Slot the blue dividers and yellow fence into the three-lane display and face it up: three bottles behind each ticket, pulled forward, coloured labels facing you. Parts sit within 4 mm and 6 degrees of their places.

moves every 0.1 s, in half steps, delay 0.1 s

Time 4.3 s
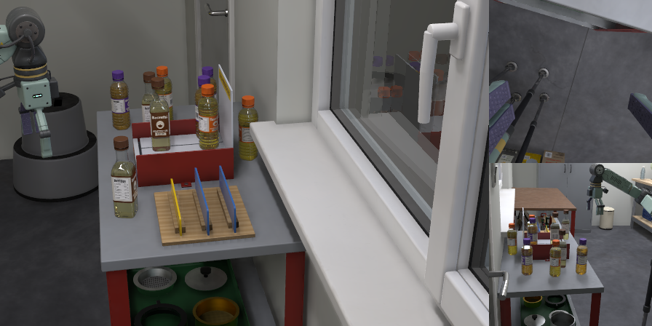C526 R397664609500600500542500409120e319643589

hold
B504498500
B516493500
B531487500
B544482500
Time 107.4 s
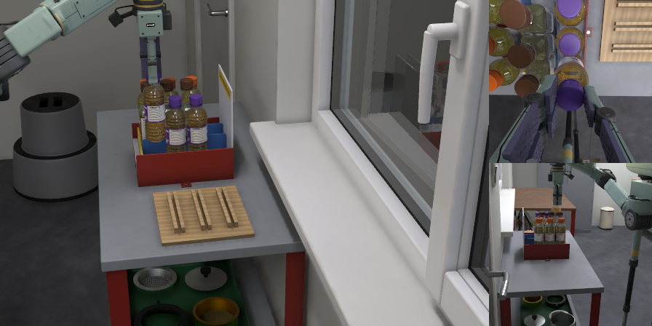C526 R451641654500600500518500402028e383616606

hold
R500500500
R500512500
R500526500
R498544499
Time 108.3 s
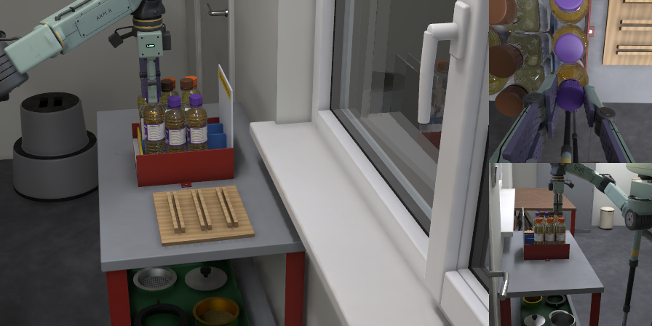C526 R450653653500600500519500402028e382622603

R496516499e486490498
Re487480502
R500502500500500500511e489480503
R500502500e493486502
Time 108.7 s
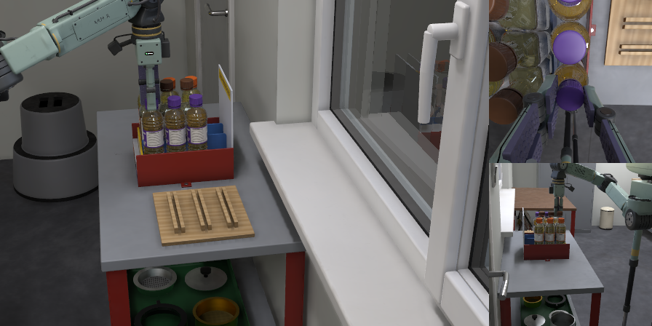C526 R449656653500600500519500402028e380622602

hold
R500500500
hold
hold
R504482501
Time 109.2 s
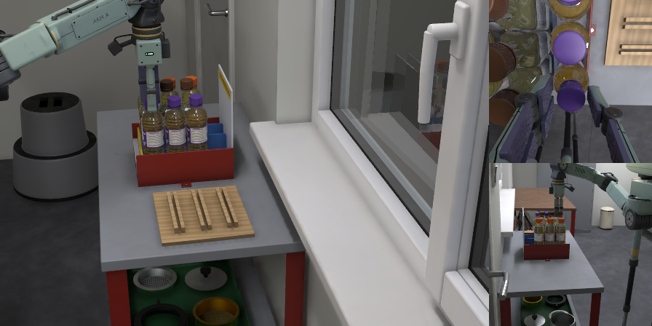C526 R449657653500600500519500402039e379620602

R514462502
R539442509e542480529
R566440515500500500511e572492540
R590462520
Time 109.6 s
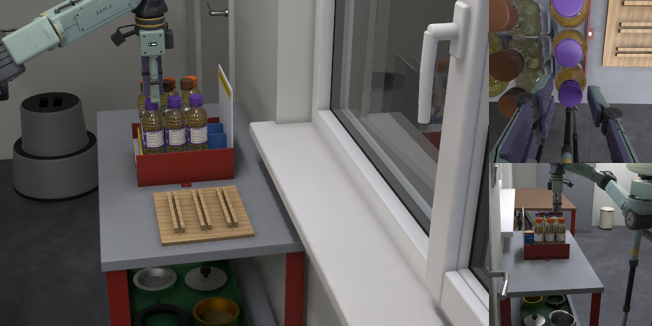C526 R453649654500600500519500402039e383618605

R600490521498502499500
R580518517
R552526513
R526522505
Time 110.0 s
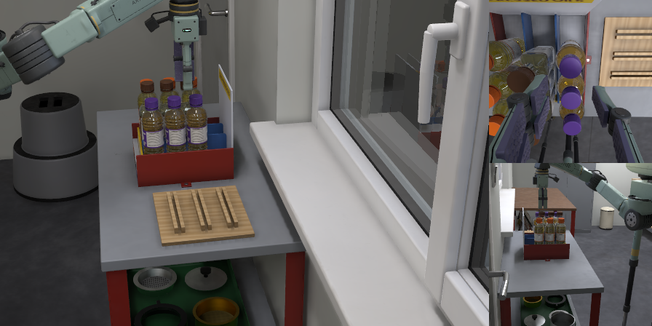C526 R471646658499600500518500402050e399618615

hold
R500502500501500498500
hold
R500500500
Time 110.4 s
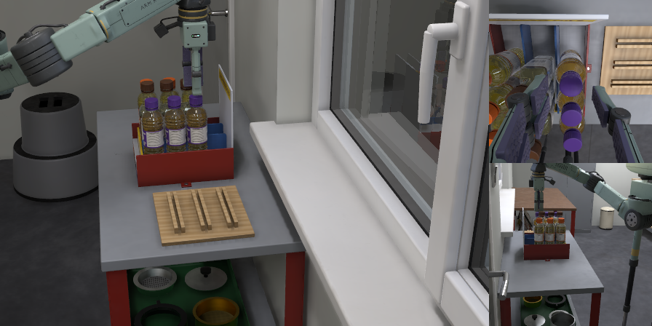C526 R474648659500600500518500402050e401619616

hold
R500504500
R500514500
R500526500
R501534498e497512491
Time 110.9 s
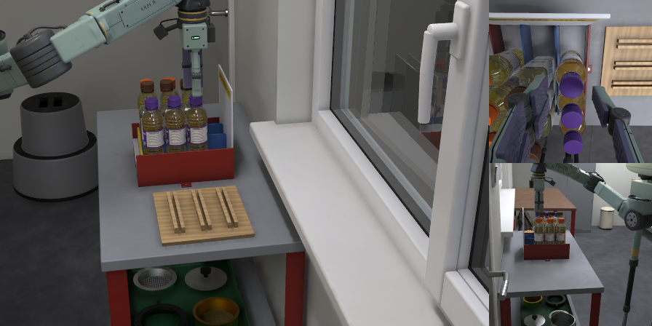C526 R474650659500600500518500402050e401620616

R500534500500500500489e496510493
R500524500
R500512500
R500504500
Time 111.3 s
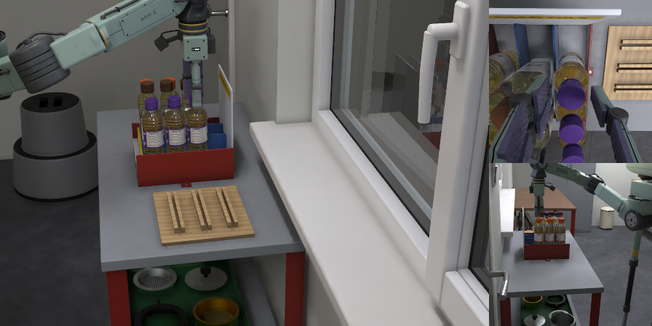C526 R474656659500600500518500402043e401623614

hold
hold
R500500500500500500480
hold
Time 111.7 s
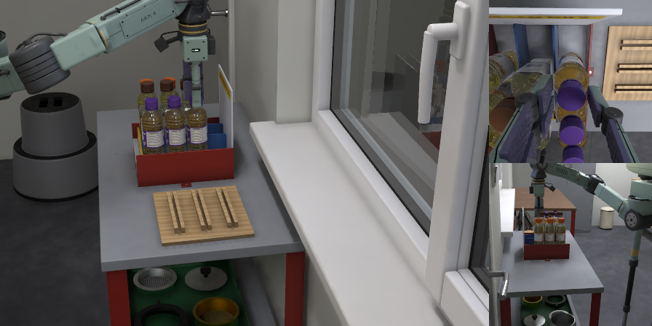C526 R474656659500600500518500402038e401623614

hold
hold
hold
hold
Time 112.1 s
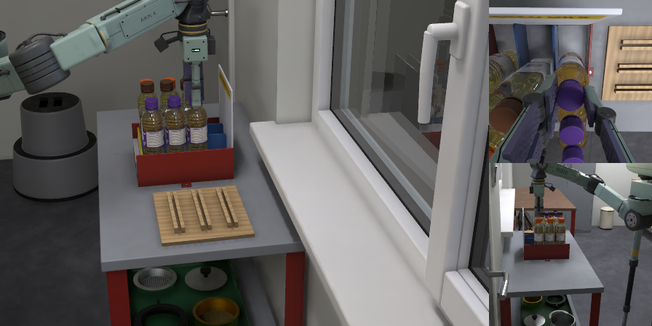C526 R474656659500600500518500402028e401623614

R500490500
R500472500
R502446501
R504424499e505462524
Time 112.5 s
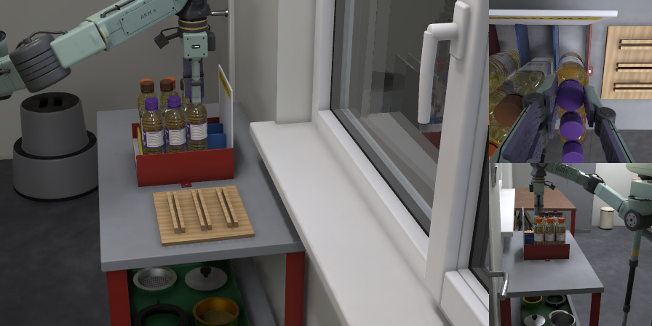C526 R474653659500600500518500402028e401622614

R509428498500498500500e509462528
R513456498
R513482498500498500500
R507494498
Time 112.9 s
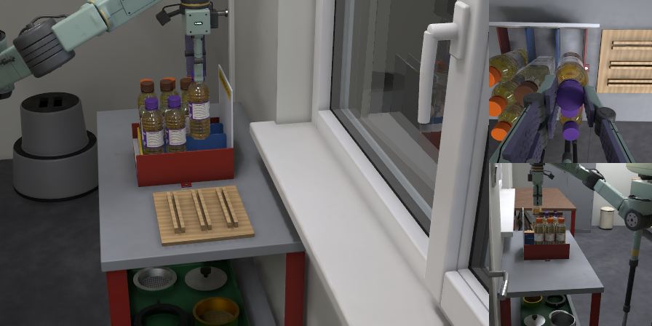C526 R476641658500600500519500402028e403616619

hold
hold
hold
R500512500
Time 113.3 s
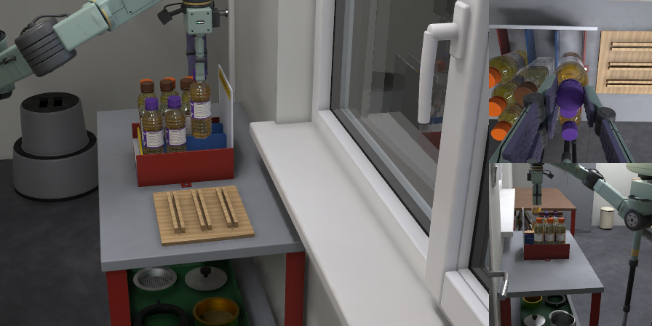C526 R477641658500600500519500402028e403616620

R498526499500498500500
R496546499
R494556498e492526479
R494554500e491524481
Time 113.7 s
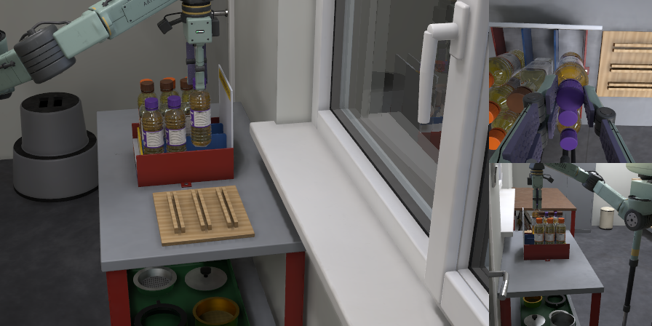C526 R476648658500600500520500402028e403619618

R494540500e492518485
R496526499
R499516498
R500506500500498500500
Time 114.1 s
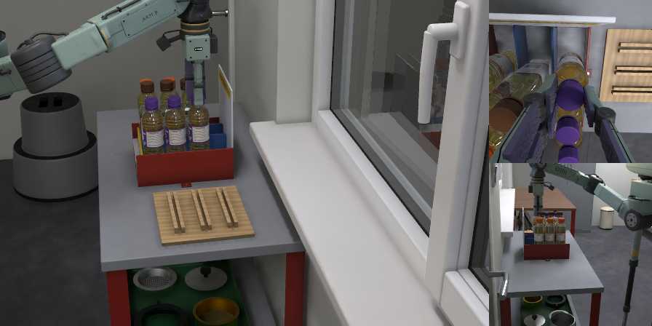C526 R475656658500600500520500402028e401623614

R499504502500498500511
hold
hold
hold
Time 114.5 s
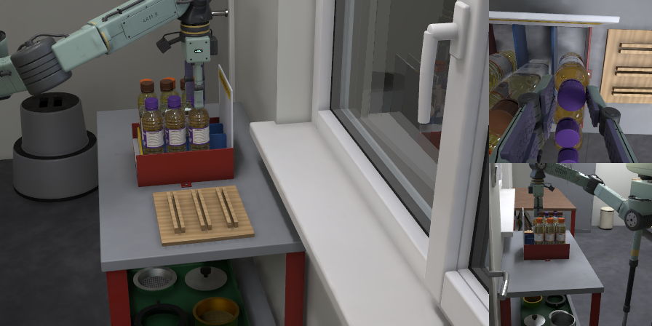C526 R475657658500600500521500402038e401623614

hold
hold
R500482500
R496460499
R484436497e490466507
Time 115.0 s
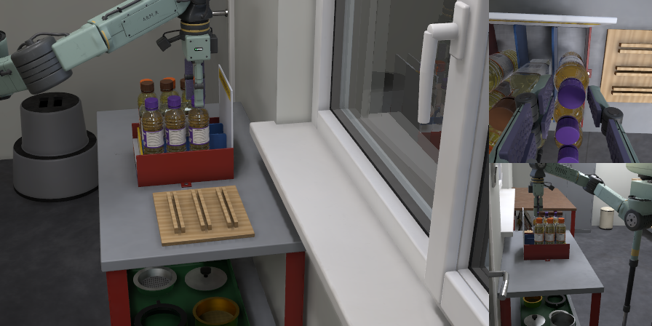C526 R475654658500600500521500402039e401623614

R464426494500500500525e475460501
R429442487e449472477
R395472482e424492453
R372492475e403504440
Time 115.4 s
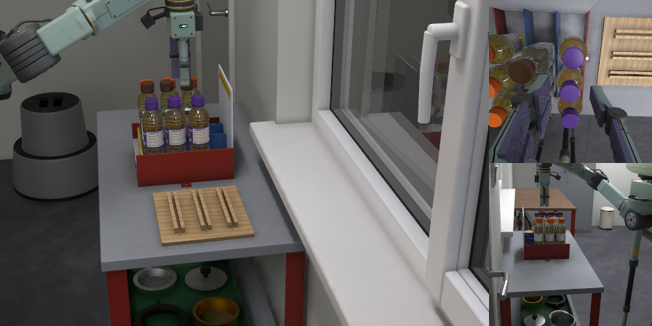C526 R465642656500600500521500402048e396617614

R362498474e394510442
R361500476e385502452
R375500478e392502462
R409502484e421504477
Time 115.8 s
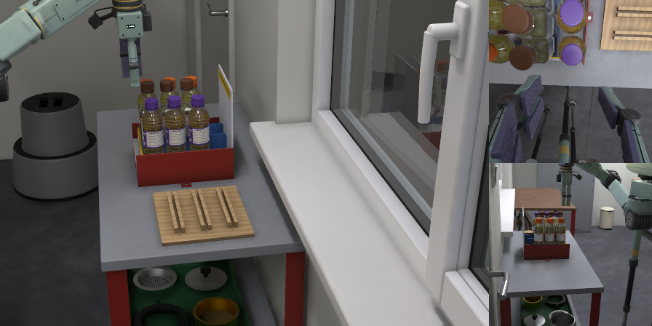C526 R438641651501600500521500402064e375617602

R443502489
R472502496
hold
hold
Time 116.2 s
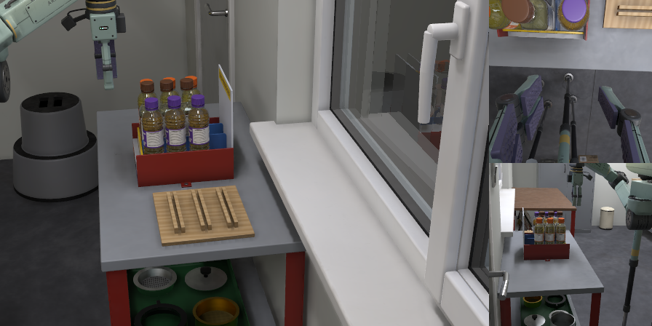C526 R427641649500600500521500402064e363618598

hold
hold
hold
hold
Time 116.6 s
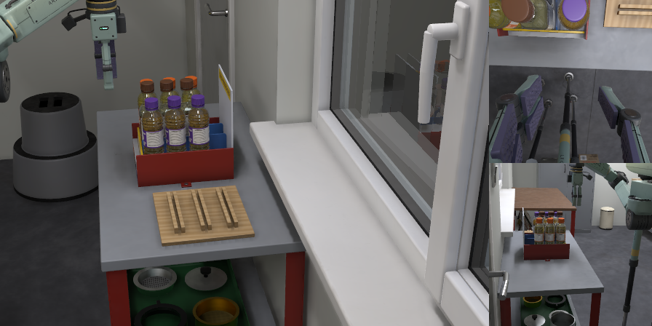C526 R427641649500600500521500402064e363618598

hold
hold
hold
hold
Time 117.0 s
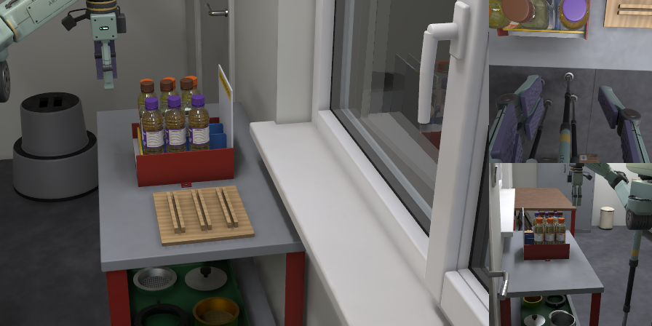C526 R427641649500600500521500402064e363618598

hold
hold
hold
hold
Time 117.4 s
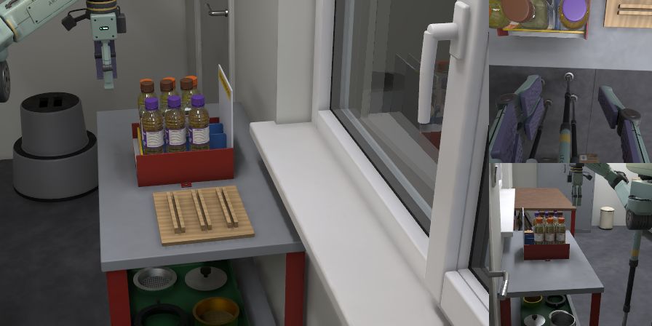C526 R427641649500600500521500402064e363618598

done
